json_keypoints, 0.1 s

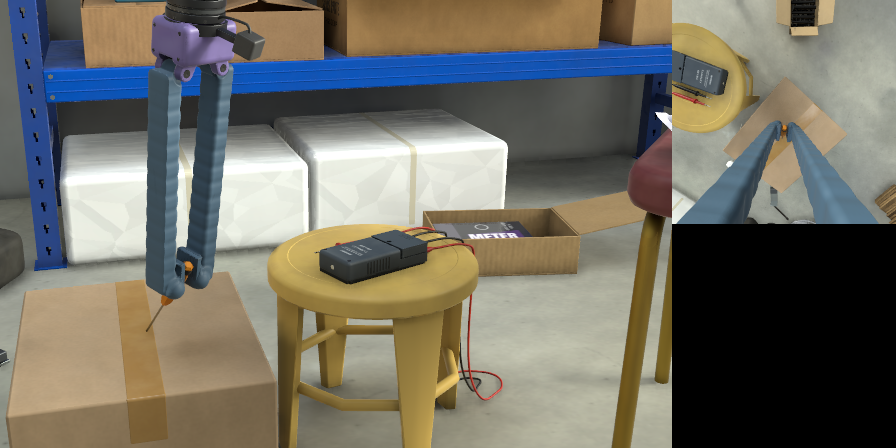R 936 -165 304, 16 -3 -99, 18 98 0, 13. Camera 279 608 700, 47 -82 -32, -87 -49 0
{"arm": {"points": [917.0, -161.3, 422.7, 933.5, -181.5, 304.4, 939.4, -148.8, 304.3]}}

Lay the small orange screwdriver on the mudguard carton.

{"arm": {"points": [904.8, -159.7, 391.6, 910.6, -174.5, 271.9, 915.4, -148.1, 271.8]}}
